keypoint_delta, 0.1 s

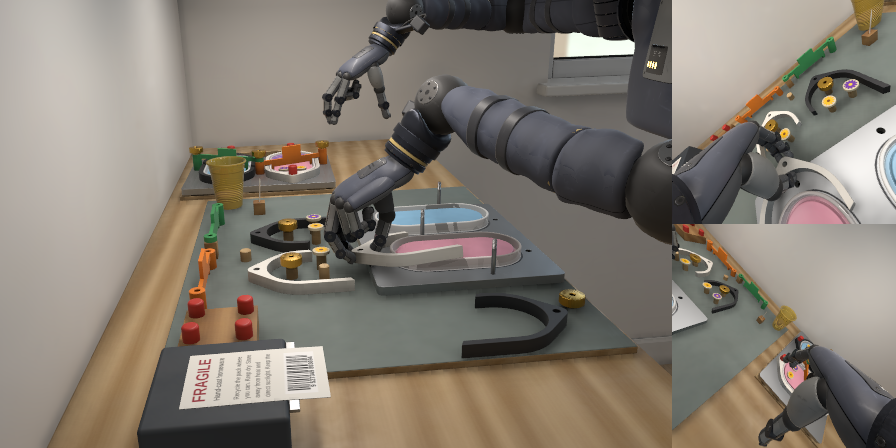R 40 214 1249, 0 100 -1, -93 0 -35, 96, tips 15 -11 123, 24 104 125, 7 104 125, -10 40 66, -21 39 59. L 25 320 799, 0 100 1, 100 0 8, 16, tips 15 -30 124, 24 -61 125, 6 -62 125, -10 -42 56, -22 -41 51. Base. Camera 360, -1 33 94, 100 3 0

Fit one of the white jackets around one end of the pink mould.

R500500500t500500500i500500500m500500500r500500499l500500500 L500502501485501498515501501t502480493i498511496m500510496r500500500l500500500 B500500500
